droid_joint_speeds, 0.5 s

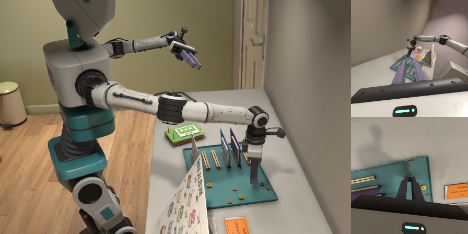R joints 96 62 -119 59 -75 72 -147, 497 -553 866, 0 0 -100, -63 -78 0, 14. L joints 71 32 -63 72 -40 61 -42, 553 -19 1119, -5 -98 -20, -88 -6 48, 22. Torso joints 382. Base. Camera -197 -1456 1761, 35 80 -49, 90 -43 -6

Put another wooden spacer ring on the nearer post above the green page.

[0.45, 0.31, 0.06, 0.89, -0.27, 0.35, 0.62, 1.00, 0.00, 0.00, 0.00, 0.00, 0.00, 0.00, 0.00, 0.82, 0.000, 0.000, 0.000, 0.000]
